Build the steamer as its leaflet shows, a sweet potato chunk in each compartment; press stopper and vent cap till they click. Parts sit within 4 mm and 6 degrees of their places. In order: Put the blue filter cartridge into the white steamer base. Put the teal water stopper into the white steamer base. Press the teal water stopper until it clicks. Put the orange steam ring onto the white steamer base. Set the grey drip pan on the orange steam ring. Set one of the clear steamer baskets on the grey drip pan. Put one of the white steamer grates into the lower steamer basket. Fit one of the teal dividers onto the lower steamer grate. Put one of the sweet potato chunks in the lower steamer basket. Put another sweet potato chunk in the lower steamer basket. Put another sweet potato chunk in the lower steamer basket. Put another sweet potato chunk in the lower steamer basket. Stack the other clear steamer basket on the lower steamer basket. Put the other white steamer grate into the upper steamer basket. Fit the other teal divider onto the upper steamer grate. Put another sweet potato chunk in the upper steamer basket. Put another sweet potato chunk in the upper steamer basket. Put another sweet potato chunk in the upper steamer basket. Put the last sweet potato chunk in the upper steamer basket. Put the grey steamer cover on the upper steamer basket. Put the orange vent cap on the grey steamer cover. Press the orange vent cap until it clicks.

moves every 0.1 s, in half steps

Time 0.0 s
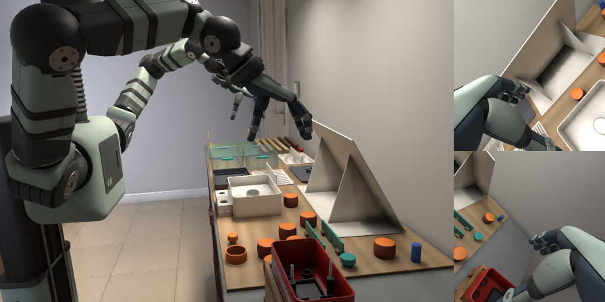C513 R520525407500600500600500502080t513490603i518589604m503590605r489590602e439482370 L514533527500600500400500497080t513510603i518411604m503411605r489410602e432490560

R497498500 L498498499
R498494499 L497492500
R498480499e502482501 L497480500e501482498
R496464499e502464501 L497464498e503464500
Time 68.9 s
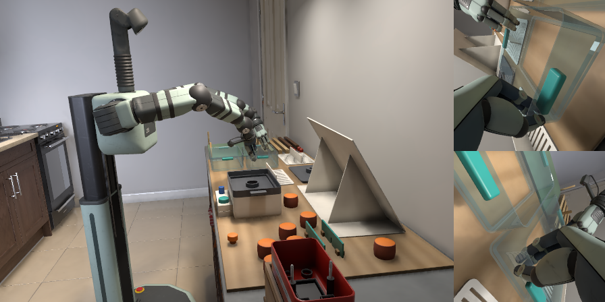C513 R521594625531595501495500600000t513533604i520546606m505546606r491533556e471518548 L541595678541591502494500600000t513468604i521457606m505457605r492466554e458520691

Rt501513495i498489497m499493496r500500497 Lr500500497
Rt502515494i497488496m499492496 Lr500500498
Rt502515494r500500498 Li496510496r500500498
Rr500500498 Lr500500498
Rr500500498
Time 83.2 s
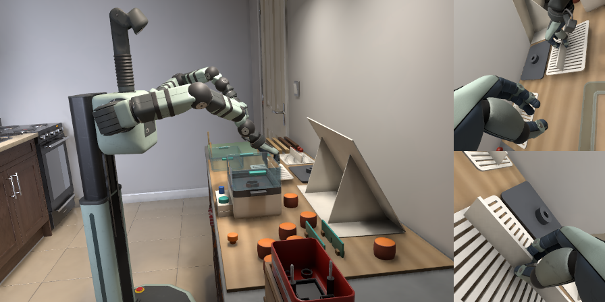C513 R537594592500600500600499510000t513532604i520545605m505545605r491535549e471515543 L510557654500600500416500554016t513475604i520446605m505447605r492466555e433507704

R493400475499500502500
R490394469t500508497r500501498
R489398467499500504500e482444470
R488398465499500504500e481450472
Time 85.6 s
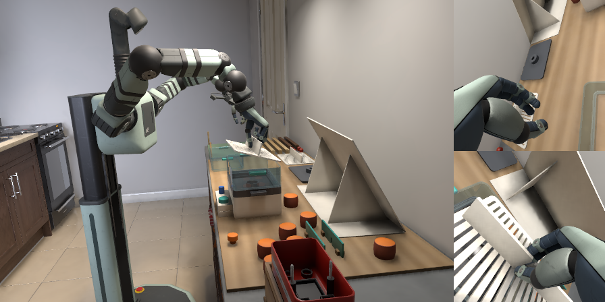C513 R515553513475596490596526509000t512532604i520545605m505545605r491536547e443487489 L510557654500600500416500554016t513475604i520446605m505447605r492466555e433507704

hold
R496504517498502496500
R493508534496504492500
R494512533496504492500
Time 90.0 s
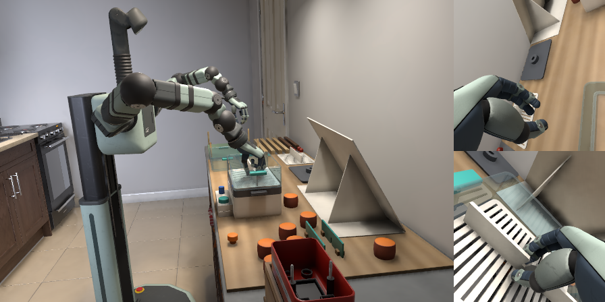C513 R514578520492599512599506510014t512526605i520552605m505553606r491535551e439505475 L510557653500600500416500554016t513475604i520446605m505447605r492466555e433507704

Rr500499504
R498496499r500500503
R498478499r500500502
R498458499
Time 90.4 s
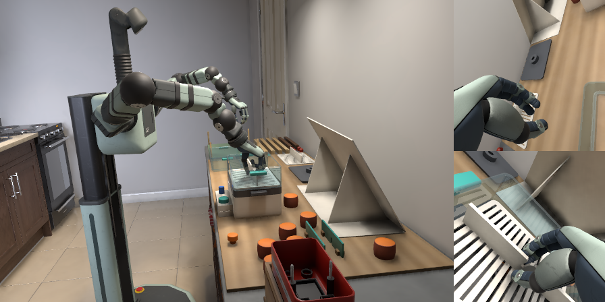C513 R514576520492599512599506510015t513525605i520553605m505554606r491534555e439504475 L510557653500600500416500554016t513475604i520446605m505447605r492466555e433507704

R497440500
R496430499
R497438500
R497456500
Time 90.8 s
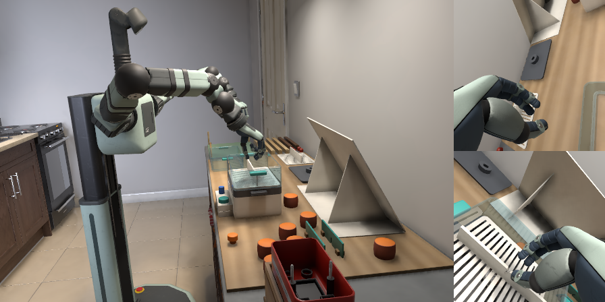C513 R514563520493599512599506510015t513525605i520553605m505554606r491534555e436498476 L510557653500600500416500554016t513475604i520446605m505447605r492466555e433507704

R498476499
hold
hold
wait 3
R497500500
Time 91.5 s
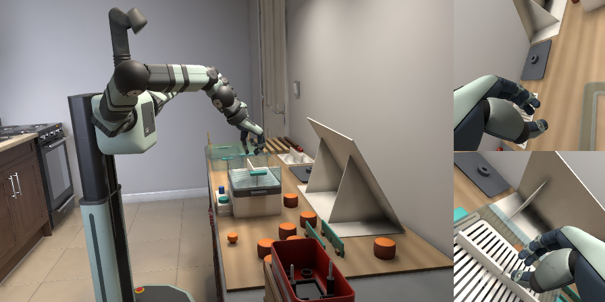C513 R514560520492599511599506510015t513525605i520553605m505554606r491534555e436497476 L510557653500600500416500554016t513475604i520446605m505447605r492466555e433507704

hold
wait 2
B502497500
B506488500
B512477499
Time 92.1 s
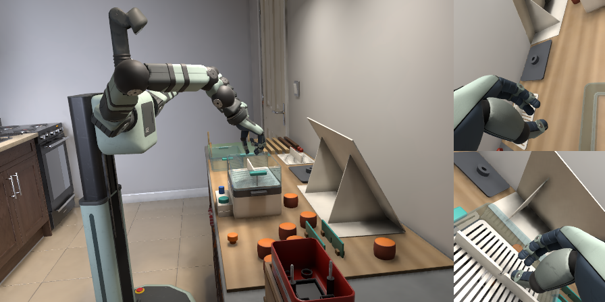C513 R515559519493599511599506510015t513525605i520553605m505554606r491534555e437497474 L510557652500600499416501554016t513475604i520446605m505447605r492466555e434507702

B518465498
B523456498
B526451498
B528449498
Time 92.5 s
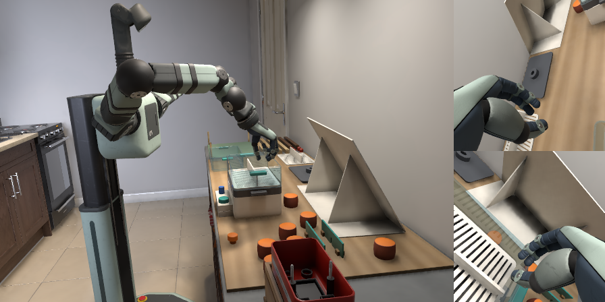C513 R523560497492599512599507509015t513525605i520553605m505554606r491534555e444497455 L520557631500600500416500555016t513475604i520446605m505447605r492466555e444507682

B527449498
B525452498
B522459498
B517469498
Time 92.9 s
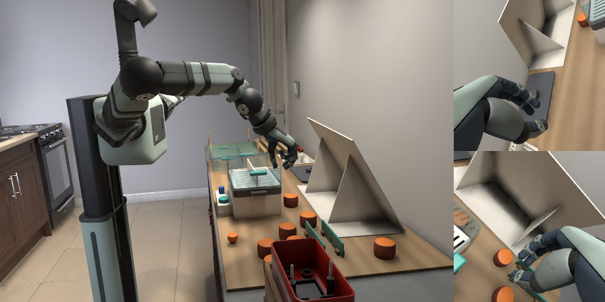C513 R532560475492599512599506509015t513525605i520553605m505554606r491534555e453497433 L529557608500600500417500555016t513475604i520446605m505447605r492466555e453507661

B510480499
B504492500
hold
hold
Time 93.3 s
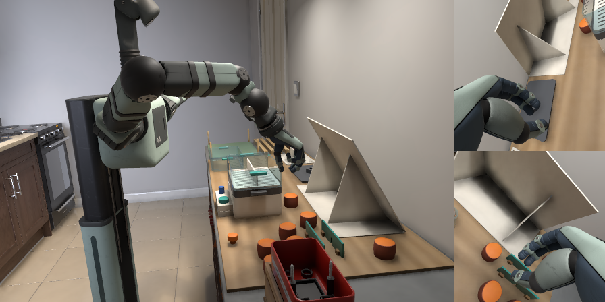C513 R534560470493599512599506509015t513525605i520553605m505554606r491534555e455497427 L531557603500600500417500556016t513475604i520446605m505447605r492466555e455508655

hold
hold
hold
hold
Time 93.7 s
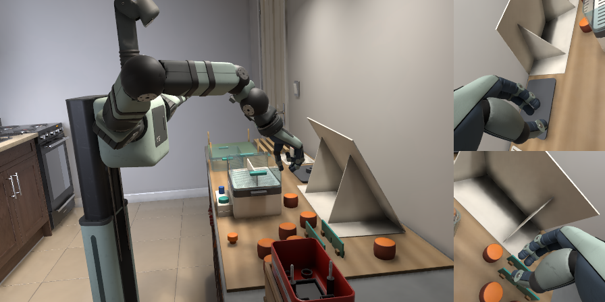C513 R534560470492599512599507508015t513525605i520553605m505554606r491534555e455497427 L532557603500600500417500556016t513475604i520446605m505447605r492466555e456507655

hold
hold
hold
R507516483498500499500t500499500i500501500m500501500
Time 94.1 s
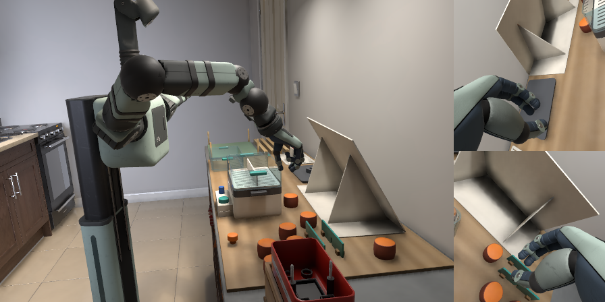C513 R534560470493599512599506509015t513525605i520553605m505554606r491534555e455497427 L531557603500600500417500556016t513475604i520446605m505447605r492466555e456507655

R517536466497500498500
R524552453495500497500t500499500i500501500
R529562442493500495500i500501500
R530564440492498494500
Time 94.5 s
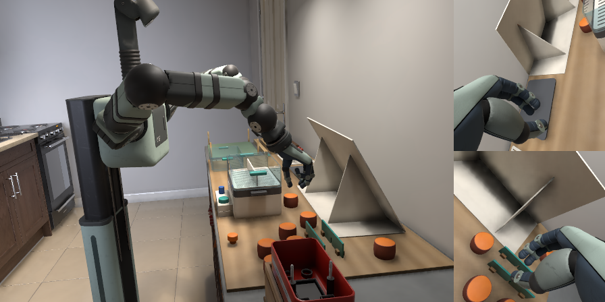C513 R540570460495600508600505509017t512524605i520554605m505554606r491534555e457502426 L532557603500600500417500556016t513475604i520446605m505447605r492466555e456507655

R530566440492498494500
R527564441492500494500
R528562444492500494500
R524550453493500495500
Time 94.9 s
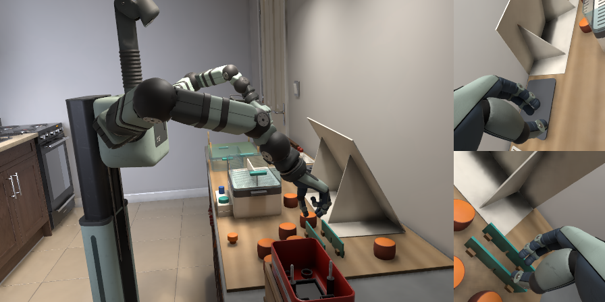C513 R548585447498600502600501510017t512524605i520555605m505555606r491534555e461509426 L531557603500600500417500556016t513475604i520446605m505447605r492466555e456507655

R514534466495500497500
R507516483
hold
hold
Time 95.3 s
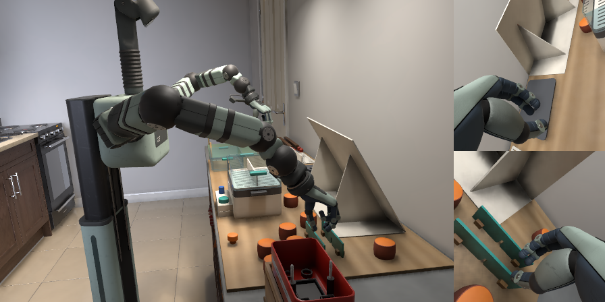C513 R550590443500600500600500510017t512524605i520555605m505555606r491534555e463512426 L531557603500600500417500556016t513475604i520446605m505447605r492466555e456507655

hold
hold
hold
R494522501
R492542501503500500500
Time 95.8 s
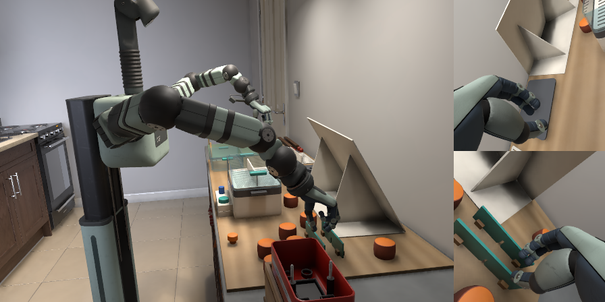C513 R550592443500600500600500510017t512524605i520555605m505555606r491534555e463513426 L531557603500600500417500556016t513475604i520446605m505447605r492466555e456507655

R493546500
R497540498500500500500e509526501
R498524499e509522501
Re506510502
